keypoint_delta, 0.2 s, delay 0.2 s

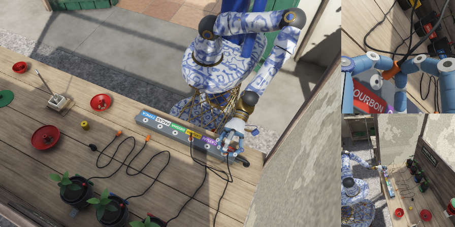R 178 924 420, -44 35 -83, -87 -40 30, 10, tips 0 -17 134, 9 7 132, -6 8 132. Base. Camera 1805, -3 83 55, 100 4 0

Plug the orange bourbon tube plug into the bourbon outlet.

R500513502492498502508505497t500508496i494494496m504493495 B500500500
